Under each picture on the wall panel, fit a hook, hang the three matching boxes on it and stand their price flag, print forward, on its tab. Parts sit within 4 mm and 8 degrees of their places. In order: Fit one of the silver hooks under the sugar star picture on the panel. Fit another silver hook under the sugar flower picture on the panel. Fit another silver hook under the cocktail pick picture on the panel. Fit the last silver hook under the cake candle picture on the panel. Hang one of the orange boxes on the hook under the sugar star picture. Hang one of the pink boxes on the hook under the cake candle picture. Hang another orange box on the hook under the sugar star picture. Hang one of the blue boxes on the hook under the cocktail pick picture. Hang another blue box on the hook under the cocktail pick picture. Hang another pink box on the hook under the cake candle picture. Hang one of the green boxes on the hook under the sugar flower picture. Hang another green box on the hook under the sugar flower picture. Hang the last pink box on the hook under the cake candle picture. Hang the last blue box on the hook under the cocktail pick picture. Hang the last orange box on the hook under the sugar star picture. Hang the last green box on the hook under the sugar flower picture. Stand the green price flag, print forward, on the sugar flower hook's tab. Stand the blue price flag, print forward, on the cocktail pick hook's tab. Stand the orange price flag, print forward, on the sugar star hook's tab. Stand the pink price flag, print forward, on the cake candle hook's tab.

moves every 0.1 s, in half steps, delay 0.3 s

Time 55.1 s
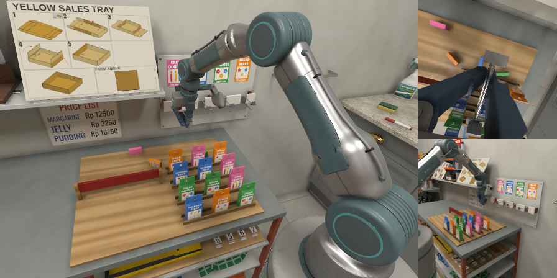C535 R485628464492599513594503535003e540523385

R484488554
R488496532
R494498513500500500500
hold
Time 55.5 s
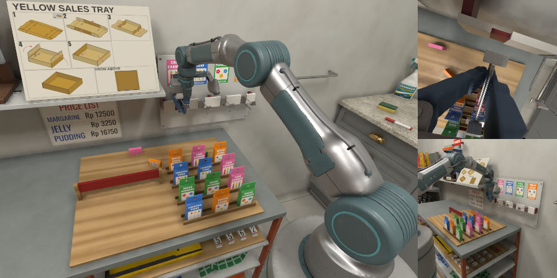C535 R480624483492599513594503535003e536541396

hold
hold
hold
hold
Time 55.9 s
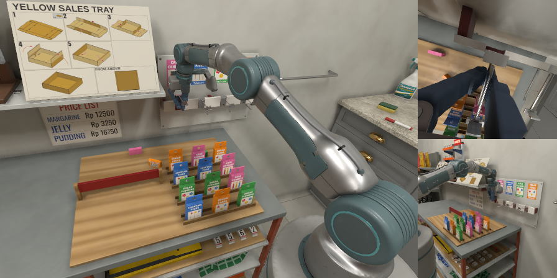C535 R478624488492599513594503535003e534550399

hold
R503498493
hold
R502496496
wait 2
